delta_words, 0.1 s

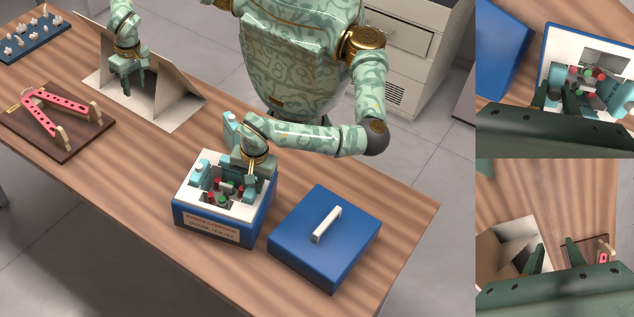R -295 998 1141, -3 100 -4, -64 -4 -77, 42. L 41 1072 841, 0 100 1, -93 -1 36, 28. Base. Camera 1215, 0 75 66, 100 0 0

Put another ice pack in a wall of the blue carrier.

R right 0 L right 1 down 4 near 1 tipaway 0 close 10 B500500500
